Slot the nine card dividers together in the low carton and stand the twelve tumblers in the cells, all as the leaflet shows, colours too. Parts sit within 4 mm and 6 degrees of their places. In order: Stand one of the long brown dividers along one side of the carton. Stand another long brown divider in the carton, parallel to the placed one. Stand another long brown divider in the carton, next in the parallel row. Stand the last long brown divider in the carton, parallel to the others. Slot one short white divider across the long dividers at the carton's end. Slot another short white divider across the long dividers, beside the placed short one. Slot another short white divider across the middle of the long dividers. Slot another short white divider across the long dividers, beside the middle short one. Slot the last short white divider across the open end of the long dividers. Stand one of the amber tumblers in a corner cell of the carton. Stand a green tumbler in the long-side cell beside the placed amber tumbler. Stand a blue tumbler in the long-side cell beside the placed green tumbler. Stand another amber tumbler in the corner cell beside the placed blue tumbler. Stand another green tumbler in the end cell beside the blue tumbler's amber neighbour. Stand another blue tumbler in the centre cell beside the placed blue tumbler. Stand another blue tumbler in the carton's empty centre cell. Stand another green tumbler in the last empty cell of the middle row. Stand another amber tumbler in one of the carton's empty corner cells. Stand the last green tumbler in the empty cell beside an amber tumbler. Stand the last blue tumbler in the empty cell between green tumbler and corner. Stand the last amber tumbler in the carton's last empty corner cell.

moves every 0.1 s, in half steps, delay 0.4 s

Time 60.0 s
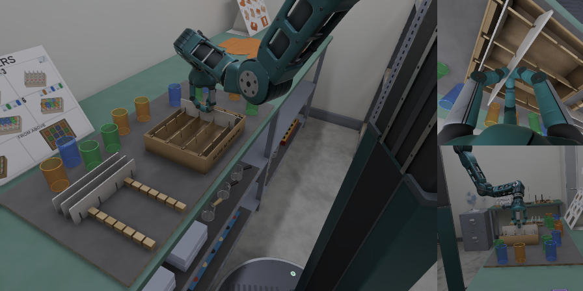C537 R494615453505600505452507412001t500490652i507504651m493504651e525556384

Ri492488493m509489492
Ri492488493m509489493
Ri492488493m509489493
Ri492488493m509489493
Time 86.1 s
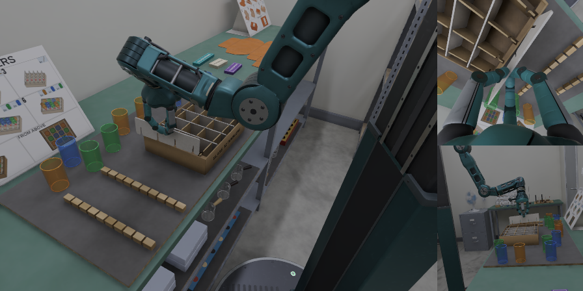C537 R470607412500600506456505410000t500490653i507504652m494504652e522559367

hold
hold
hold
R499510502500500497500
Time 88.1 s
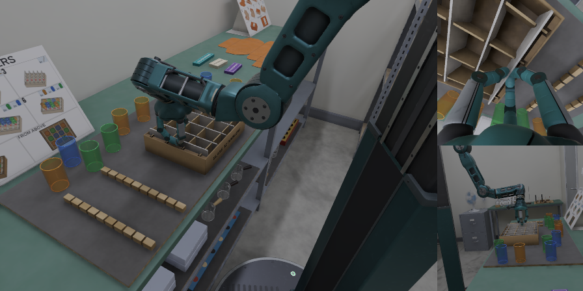C537 R474619415503600506452506413000t500489653i506504652m494504652e523559368

R500496500t500499499i502501499m498501499
R500492500t500498499i503501499m498501499
R500482500t500495499i506504500m493504500
R495470496500496500500t500498499i503502500m496502500
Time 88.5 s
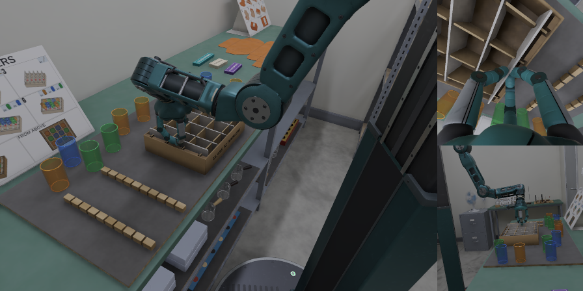C537 R474619415503600506452506413003t500487654i508504652m492504653e523559368

R474458485500486500500t500494500i507504501m493504501
R449456472498472499500t500491500i510506501m490506501
R426468459497460500500t500486500i514508501m486508501
R412482451497454500500t500483500i516509500m484509500
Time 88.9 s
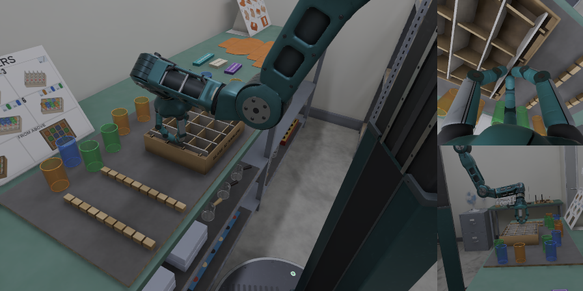C537 R474616415503600506452506412011t500484653i511507652m489507652e524559368

R410492450497450500500t500482500i516509500m484509500
R418498453497448500500t500488500i512507500
R424500458497448500500m493504500
R426500459497446500500
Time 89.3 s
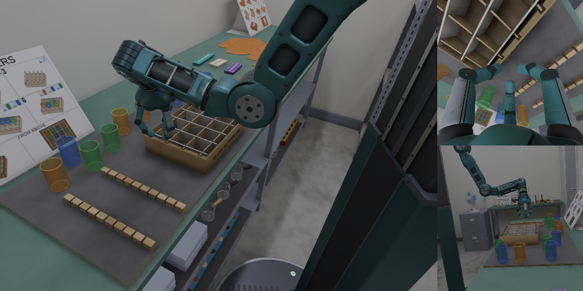C537 R462608408502600505474505404036t500472653i522513653m477513653e519558367

R426498459497446500500
R426500459497446500500
R419500455497450500500
R413502453496456502500
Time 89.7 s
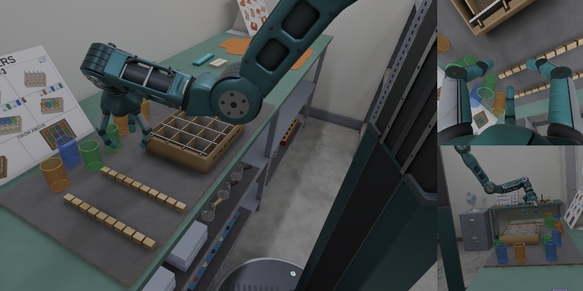C537 R444608399501600504512504401066t500458653i536521653m464521653e511555364

R413504453496460502500
R422506457497460500500
R443508470499466502500
R464512481498476503500
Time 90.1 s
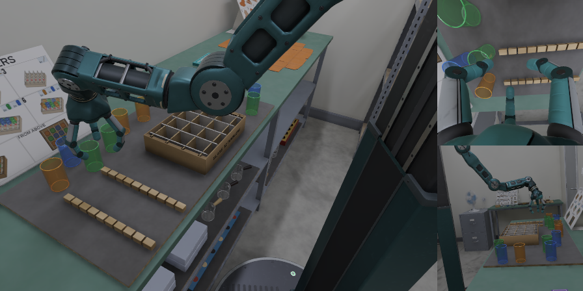C537 R427608389501600502549502413068t500458653i537521653m463521653e502550363

R484508491499488502500
R495502496499496502500
hold
hold
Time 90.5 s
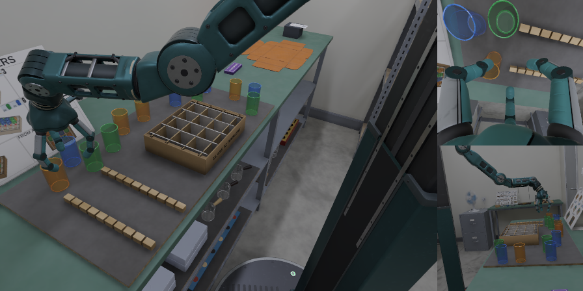C537 R412610381501600501570500429068t500458653i537521653m463521653e490540361

hold
R500500503
Re502508501
R500498500e503518500
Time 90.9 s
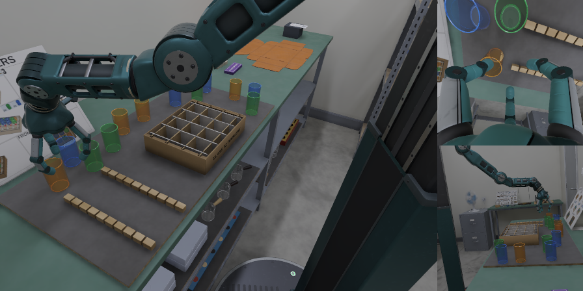C537 R411610380500600500573500432068t500458653i537521653m463521653e488539361

Re504526498
Re503532500
Re503536500
Re503540500
Re500542500
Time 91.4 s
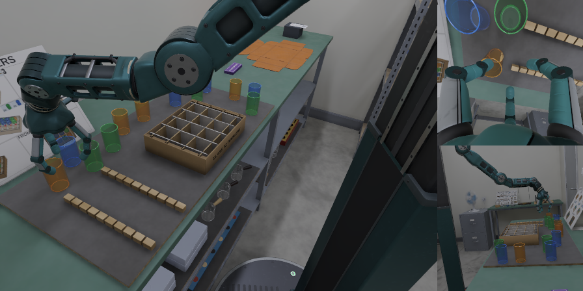C537 R411610380500600500573500431068t500458653i537521653m463521653e489541362

Re500542500
Re497540500
Re497536500
Re494534501
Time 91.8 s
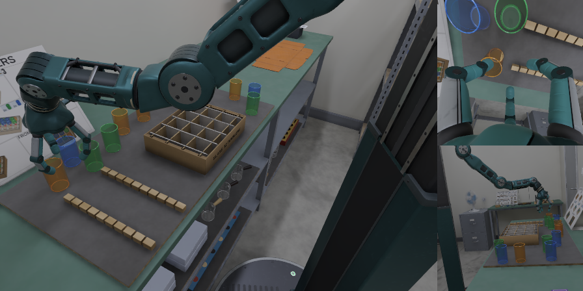C537 R411610380499600500573500431068t500458653i537521653m463521653e490548361

Re494530501
Re494524501
R500500500e497518500
R500502500e497512500
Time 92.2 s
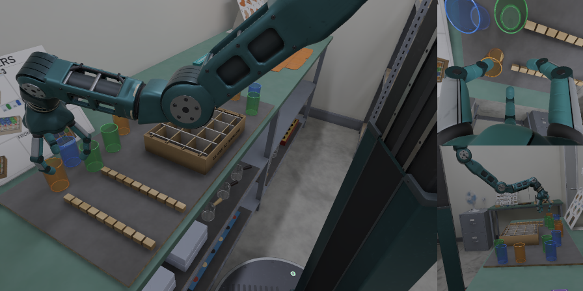C537 R411610380500600500573500431068t500458653i537521653m463521653e490557361

Re497506500
hold
hold
hold
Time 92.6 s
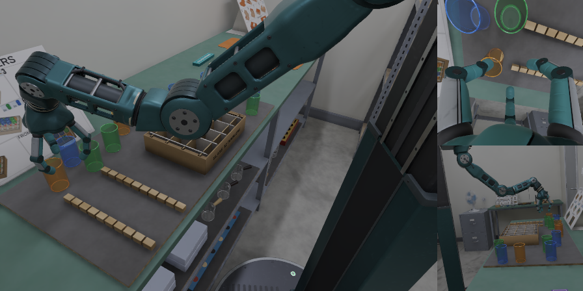C537 R411610380500600500573500431068t500458653i537521653m463521653e489563361

R489498502500498500500
R476494505500496500500
R464496508500494500500
R457502508500494500500
R464508505500494500500
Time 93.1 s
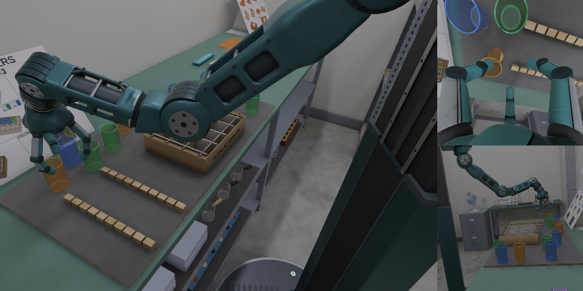C537 R411610380500600500573500431068t500458653i537521653m463521653e489563361

R476510505
R489506502
hold
hold
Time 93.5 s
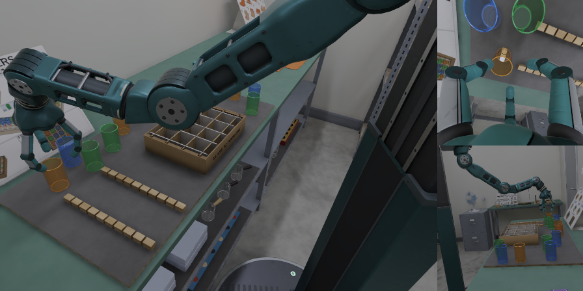C537 R404610382500600500575500434068t500458653i537521653m463521653e483557363

hold
hold
R500518500t500503500i497499500m503498500
R500534500t500503499i496498499m504498499
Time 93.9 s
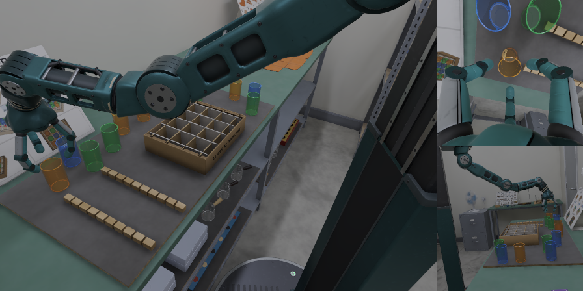C537 R401611382500600500576500435068t500458653i537521653m463521653e480553363

R500534500t500507498i491495498m509495498
R500526500t500504500i497498500m503498500
R502518501t500504501i497498501m503498501
R500512500t500503501i498499501m503499501
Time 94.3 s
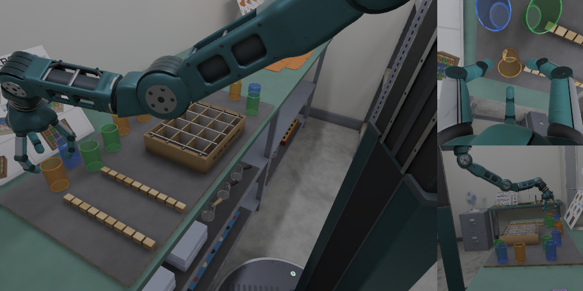C537 R401611382500600500576500435067t500458653i537521653m463521653e480553363

Rt500504500i496498500m504498500
Rt500505500i496498500m504497500
R500500500t500505500i496498500m504498500
Rt500502500i496498500m504498500
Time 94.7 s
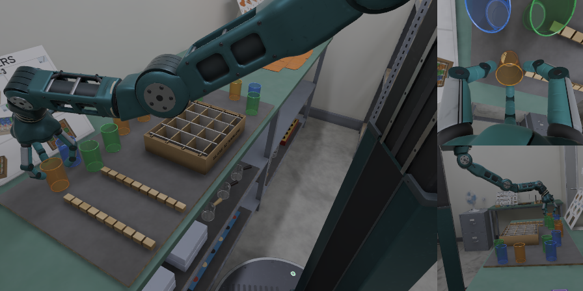C537 R401618382500600500576500435055t500464652i531518652m469518652e479552363

R502498501t500502499i498499499m502499499
R500480500t500506498i493496497m507496497
R500458500t500511496i488493495m512493495
R500434500t500512496i486492494m514492494
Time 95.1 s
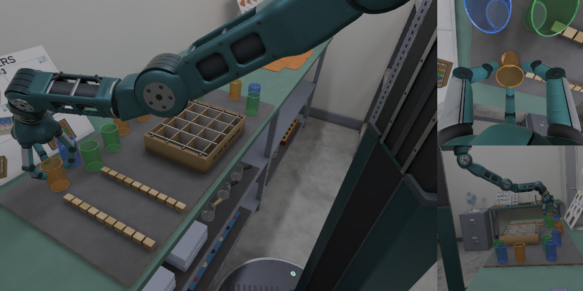C537 R401619382500600500576500435046t500468653i528516653m473515653e479552363

R503420502
R521424516500502500500
R543440532500506500500i487492495
R568462549500510497500
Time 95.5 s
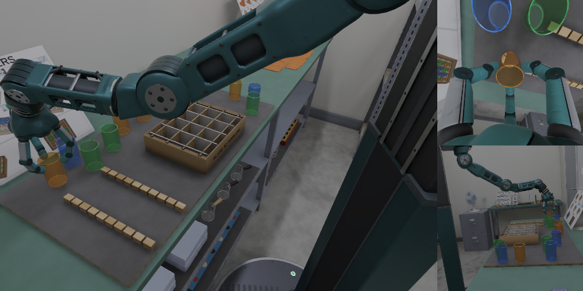C537 R401613382500600500576500435043t500469652i526515652m475515652e480553363

R585480561500514497500
R591494568501516498500
R593498569501516498500
R594500568500518497500
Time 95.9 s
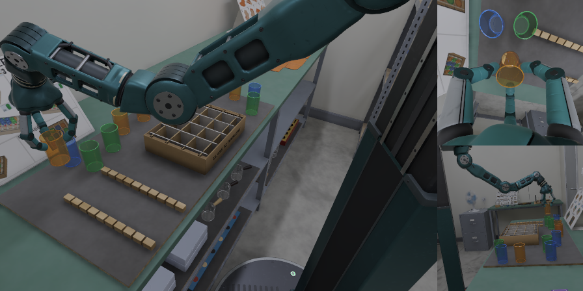C537 R407598387499600500574501433043t500469652i526515652m475515652e483556365

R593502567500520497500
R591502568500522497500
R591502568501520498500
R593502567500518500500
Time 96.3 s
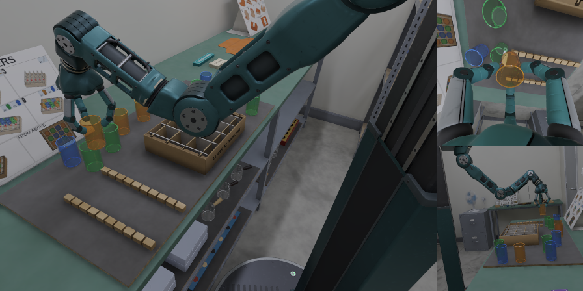C537 R426596401499600501566501425043t500469652i526515652m475515652e494567370

R591504565498514499500
R585510561500512497500
R573516552501512498500
R550520537501510498500
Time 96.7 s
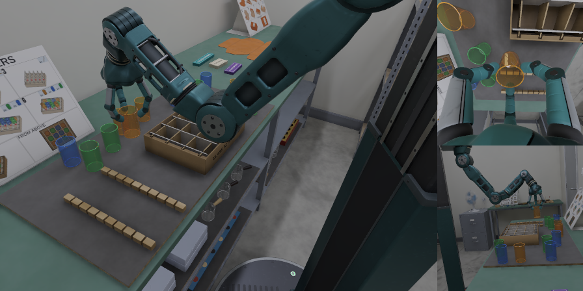C537 R446597415500600500554501416043t500469652i526515652m475515652e505573375

R529522522
R511516508
hold
hold
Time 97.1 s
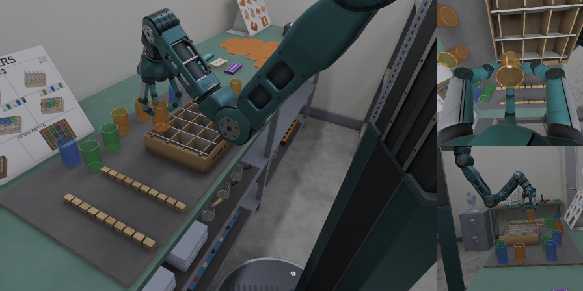C537 R462599426500600500547500412043t500469652i526515652m475515652e515578379

hold
hold
R502514501
R503532500500502503500
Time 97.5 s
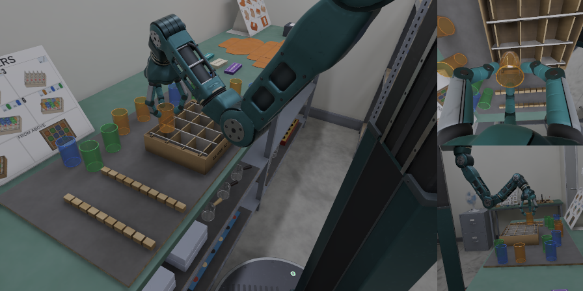C537 R466602429501600500545500411043t500469652i526515652m475515652e518579379

R503548500
R501552498499500502500
R500548500
R500540500
R500530500
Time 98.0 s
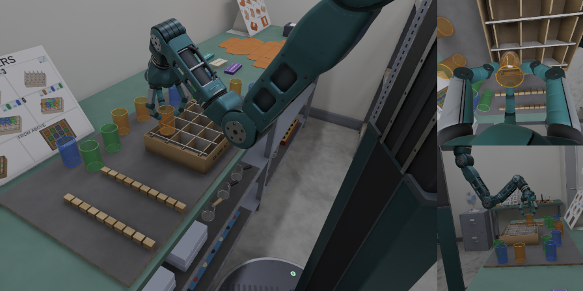C537 R466605429500600500545500411043t500469652i526515652m475515652e519580378

R500520500
R500510500
hold
hold
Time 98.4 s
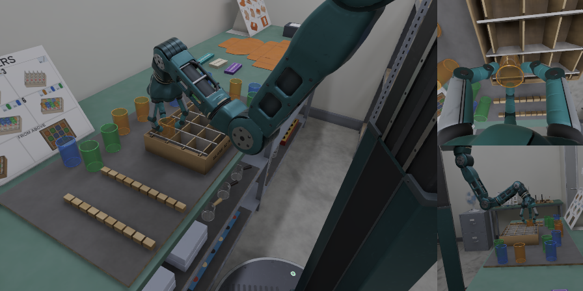C537 R466616429499600499545500411043t500469652i526515652m475515652e523582376

hold
hold
Rt500506498i494496498m506496498
R500498500t500500499i499500500m501500500
R500496500t500499500i501500500m499500500
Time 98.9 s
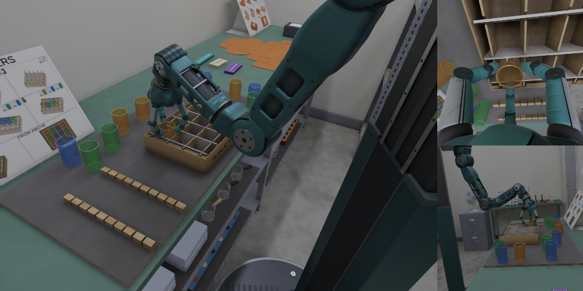C537 R466618429499600500545500411043t500469652i526515652m475515652e523582375

R500494500t500498500i501501500m499501500
R497482500t500498500i502501500m498501500
R488468499t500501500i500500499m500500499
R464454495t500495500i505503500m495503500
R439450492t500492500i508504500m491505500
R414464491501502498500
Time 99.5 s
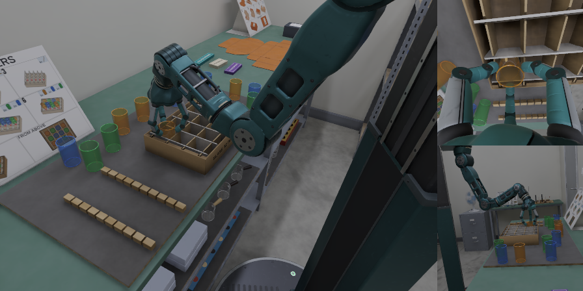C537 R466618429499600500545500411047t500467652i528516652m473515652e523582375

R400480490t500495500
R394492488
R394500488
R404508488500502500500
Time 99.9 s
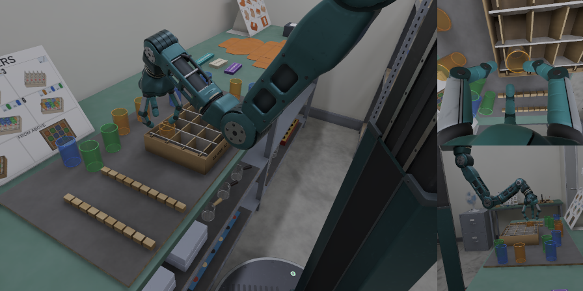C537 R459609428499600500545500411056t500463652i532518652m469518652e516579378

R417514491
R443520492
R468522496
R488514499
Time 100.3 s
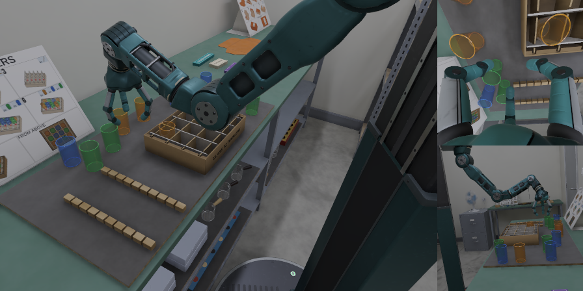C537 R436607426500600500544500410066t500458652i536521652m464521652e500568381

R497504500
hold
hold
hold
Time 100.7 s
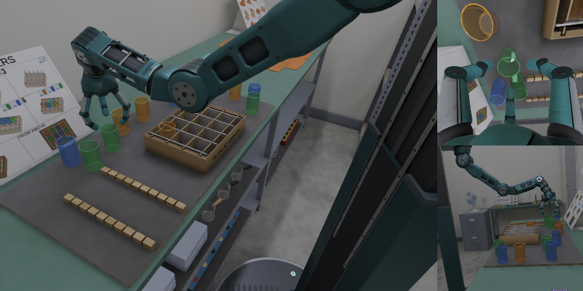C537 R423611424501600500543499410066t500458652i536521652m464521652e490560382

R502516501
R502532501t500504499i495497499m505497499
R502536501t500502500i499499500m501499500
R500528500i498499500m502499500
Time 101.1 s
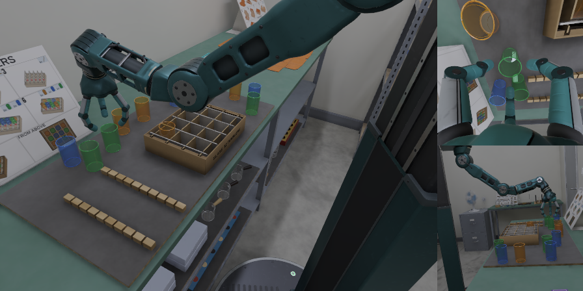C537 R423611424500600500543500410066t500458652i536521652m464521652e490560381

R500518500t500505499i494497499m506497499
R501510498t500504501i497498501m503498501
R500504500i497498501m503498501
R500502500t500503501i498499501m503498501
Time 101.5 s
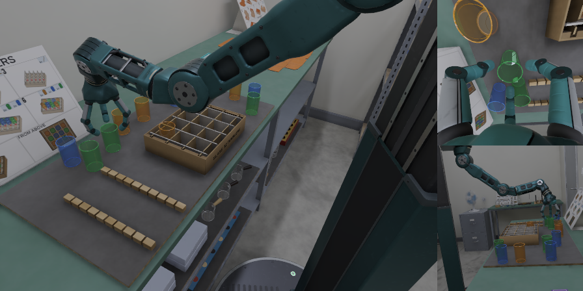C537 R423616424500600500543500410061t500461652i534519652m466519652e491560381

Rt500505500i496498500m504498500
Rt500505500i496497500m505497500
Rt500505500i496498500m504497500
R500496500t500502500i496498500m504498500
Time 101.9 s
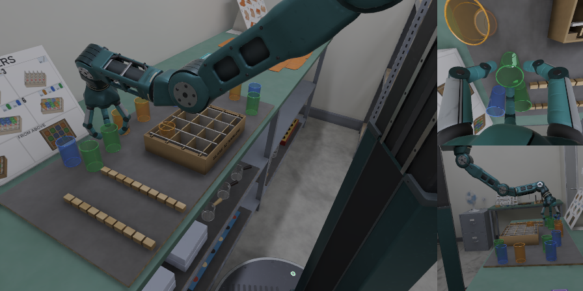C537 R423619424500600500543500410054t500464652i531518652m469518652e491560381

R503480500t500503499i496498499m504498499
R506460502t500507497i491495496m509495496
R520436507t500512496i486492494m514492494
R538422513500504500500m514492494
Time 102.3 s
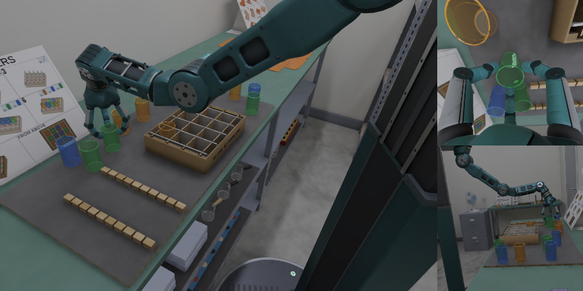C537 R423619425500600500543500410046t500469653i527516653m473515653e491560381

R562428521500522500500
R580442527500542500500
R590460530498552499500
R595476533500554497500
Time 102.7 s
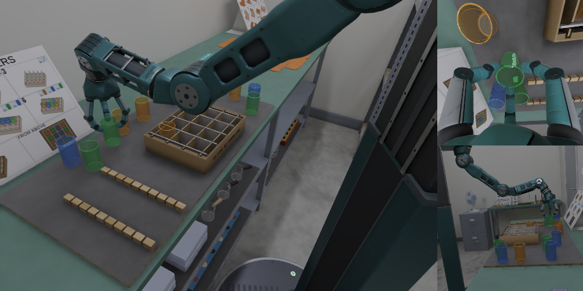C537 R425611425500600500543500410043t500470652i526515652m474515652e492561382

R601488535500552497500
R604494538500548497500
R598496536500540497500
R589500531500530497500
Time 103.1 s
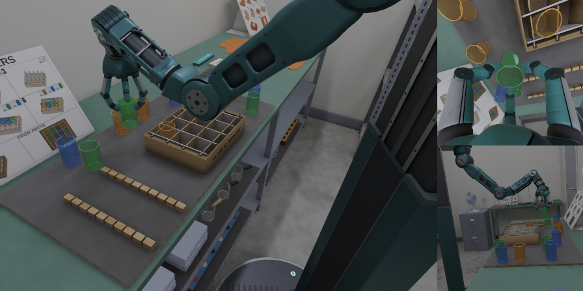C537 R441598430499600501519501402043t500470652i526515652m474515652e498566383

R568502523498516499500
R544500515500506500500
R522500507501502498500
R506500502
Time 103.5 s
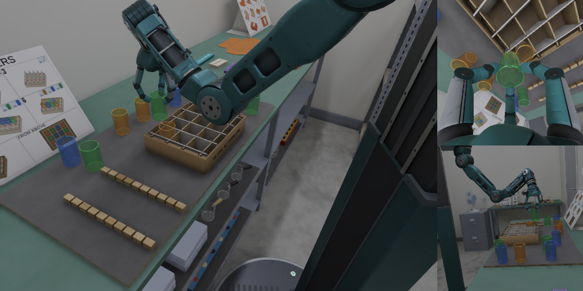C537 R462596438500600501485501401042t500470652i526515652m474515652e506570386

hold
hold
hold
R502516501
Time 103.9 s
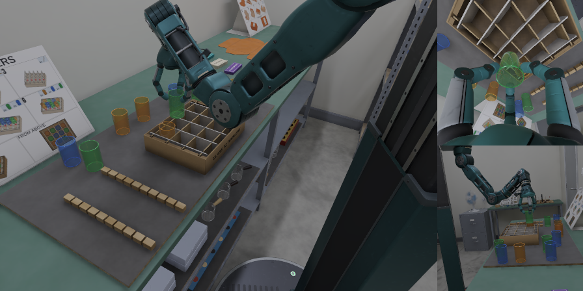C537 R472597442500600500477500403043t500470652i526515652m474515652e511573387

R502532501499500502500
R503542500
R500546500
R500552500500500500500
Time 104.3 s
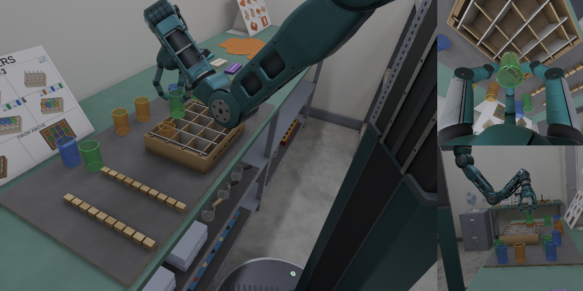C537 R472597442500600501477501403043t500470652i526515652m474515652e511573387

R500554500
R500548500
R501540498
R501530498
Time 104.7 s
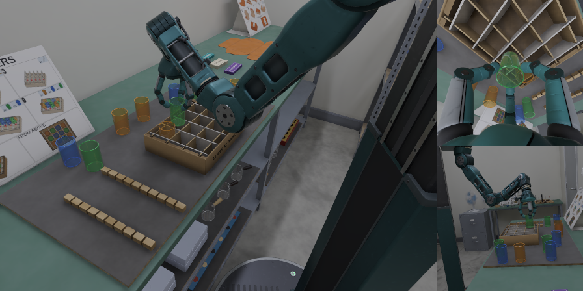C537 R473605442500600500477500403042t500470652i526515652m474515652e514575385

R500520500
R500510500
hold
R500500500
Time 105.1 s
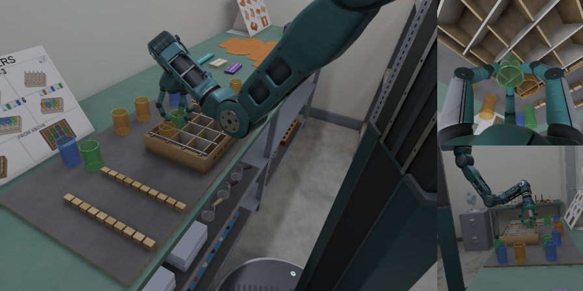C537 R473616442500600500477500403042t500470652i526515652m474515652e516577383

hold
hold
Rt500505499i493496498m507496498
R500498500t500501500i499500500m501500500
Rt500499500i501500500m499500500
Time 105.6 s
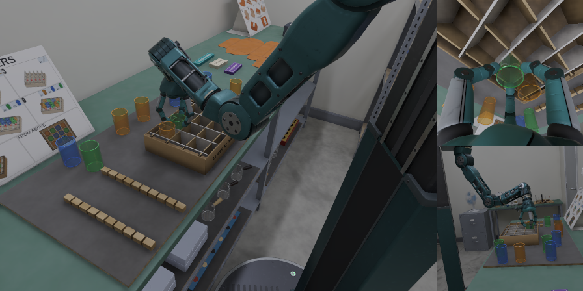C537 R473618442500600500477500403043t500470653i526515652m474515652e517577383

R500494500t500499500i501501500m499501500
R500482500t500498500i502501500m498501500
R498470499t500501500i499500500m501500500
R483462492500494500500t500495500i504502500m496502500
R466462482500486500500t500490500i508505500m491505500
R440474470502478501500
R420488460503472500500
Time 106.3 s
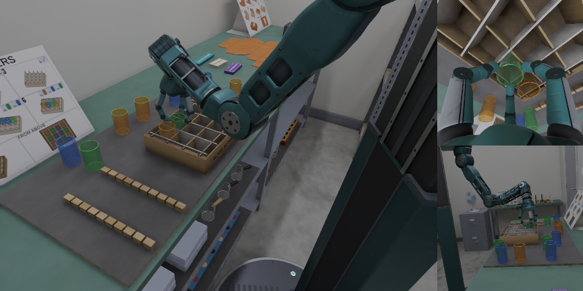C537 R473616442500600500477500403048t500468653i528516653m472516653e517577383

R411494456504464501500
R408498453503456502500
R409500455503450502500
R412500457505450504500
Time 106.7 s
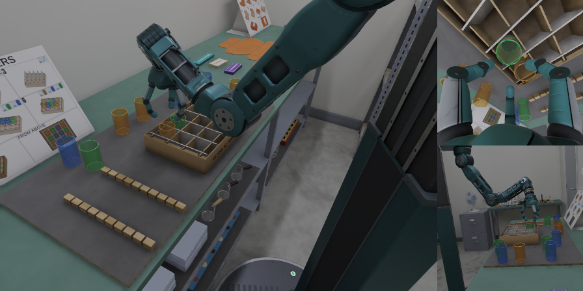C537 R463609437499600501489501401065t500459653i535520653m465520653e512575383

R414500458505450504500
R414500458505448504500
R412500457505448504500
R411500456503450502500
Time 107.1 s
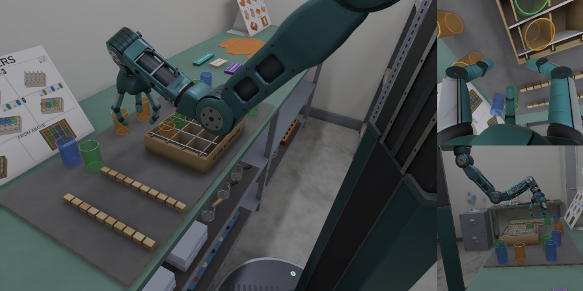C537 R443609427498600503522504403067t500458653i536521653m463521653e505572379

R408498456503454502500
R410500457504460505500
R416502459502466504500
R428506463502474504500
